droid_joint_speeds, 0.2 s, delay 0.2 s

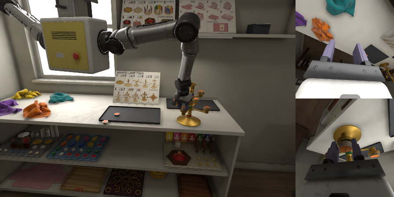R joints 29 107 -92 116 47 -18 58, 195 -598 153, 25 -7 -97, 27 96 0, 37. L joints 7 126 -30 134 106 -52 -117, 290 460 382, 0 0 -100, 60 -80 0, 52. Torso joints 580. Base. Camera -802 -692 570, 89 30 -35, 32 -95 1

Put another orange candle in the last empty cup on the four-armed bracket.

[0.02, -0.02, -0.03, -0.01, -0.04, 0.00, 0.03, 0.65, 0.00, 0.00, 0.00, 0.00, 0.00, 0.00, 0.00, 0.44, 0.000, 0.000, 0.000, 0.00]
